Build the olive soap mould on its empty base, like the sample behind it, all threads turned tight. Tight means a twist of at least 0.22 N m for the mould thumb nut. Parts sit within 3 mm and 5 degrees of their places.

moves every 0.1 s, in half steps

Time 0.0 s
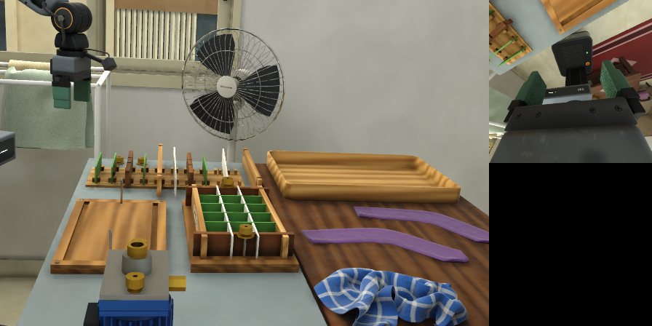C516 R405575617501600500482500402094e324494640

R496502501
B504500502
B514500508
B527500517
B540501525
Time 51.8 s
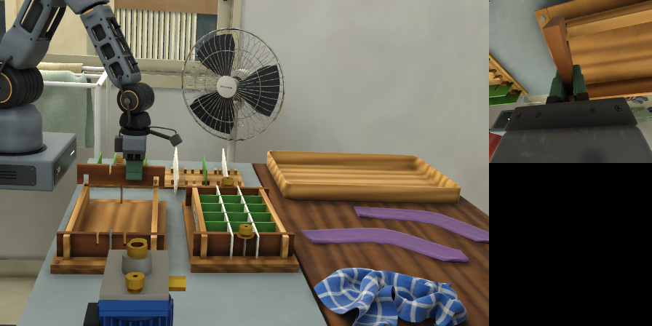C516 R441620621501600500512500401012e394500635

R500510500
R500510500
R500510500
R500510500
R500510500
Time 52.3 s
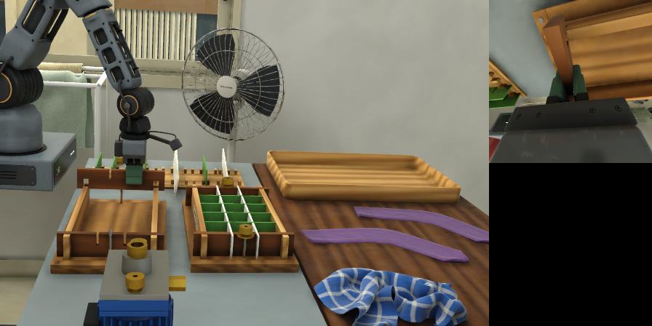C516 R441623621501600500512500401012e397502635

R500510500
R500510500
R500510500
R500510500
R500510500
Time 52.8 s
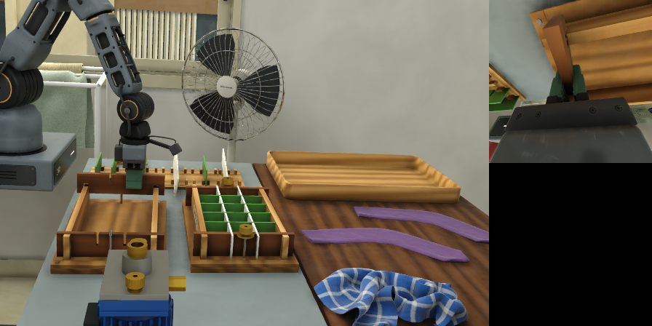C516 R441625621500600500512500401012e399503634

R500510500
R500510500
R500510500
R498510500
R500510500
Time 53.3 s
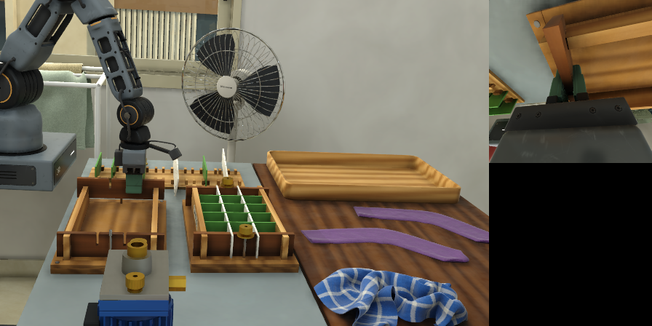C516 R441628621500600500512500401012e401504633

R500510500
R500510500
R500510500
R500510500
R500510500
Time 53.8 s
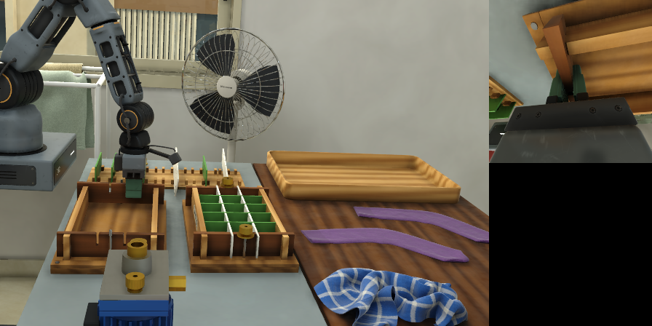C516 R441631621500600500512500401012e404506632

R500510500
R500510500500500500518
hold
R500502500
hold
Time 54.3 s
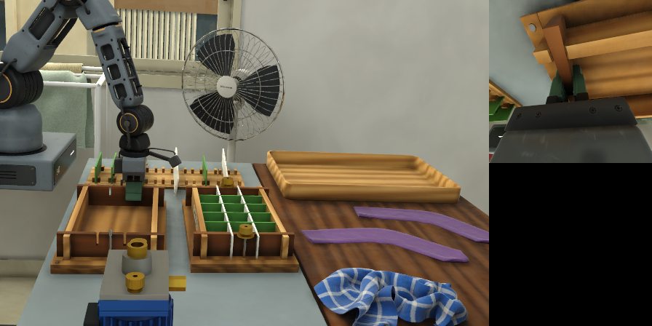C516 R441633621501600500512500401012e405507632

hold
hold
hold
hold
hold
R500488500
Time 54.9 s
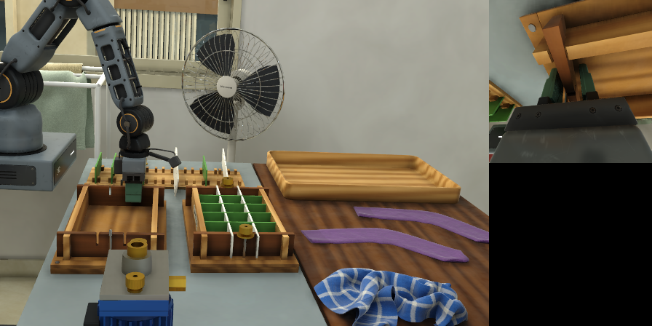C516 R441633621500600500512500401030e405507632

R500474500
R500452500
R500434502500502500500
R502428514500508500500
R506436529500518500500
